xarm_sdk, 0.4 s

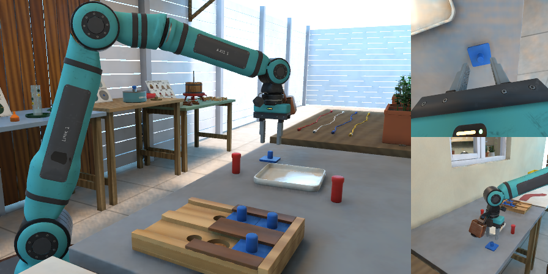R 401 619 70, 0 -1 -100, -96 -27 0, 44. Camera 1029 -351 304, -68 71 -19, 72 69 0
arm.set_servo_cartesian([401.5, 618.9, 70.4, -179.9, -0.6, -74.4])
arm.set_gripper_position(343)

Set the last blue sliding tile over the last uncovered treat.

arm.set_servo_cartesian([399.5, 622.0, 67.8, -180.0, -0.3, -74.4])
